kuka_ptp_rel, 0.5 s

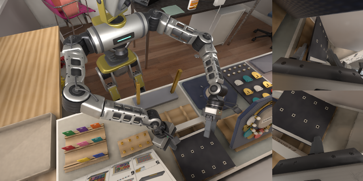R joints 94 18 -116 77 68 -37 52, 622 -37 851, 57 26 -78, 41 -91 0, 0. L joints 74 38 -87 69 113 -24 17, 664 129 886, 60 -62 -50, -14 -70 70, 70. Torso joints 359. Base. Camera 633 -225 1491, -49 26 -83, 51 86 -3

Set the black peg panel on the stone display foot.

R: PTP_REL {A1 -0.09, A2 -0.10, A3 0.01, A4 -0.28, A5 0.24, A6 0.06, A7 -0.28}
L: PTP_REL {A1 -0.14, A2 -0.25, A3 0.11, A4 -0.40, A5 0.04, A6 0.00, A7 -0.16}
L: GRIP(0.0)
